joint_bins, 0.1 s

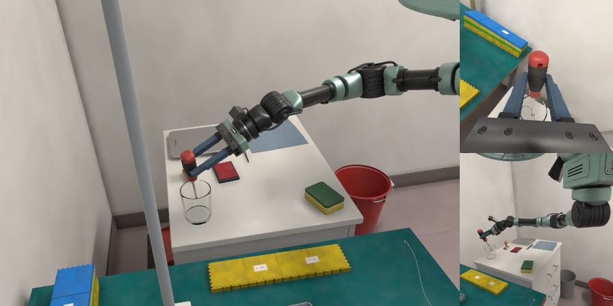R joints 13 74 -85 82 -127 29 3, 605 422 192, 49 77 -42, 87 -38 31, 32. Torso joints 506. Camera 40 1017 742, 51 -67 -54, -81 -58 -5

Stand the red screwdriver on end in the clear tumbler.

124 127 126 127 118 133 130 2 128
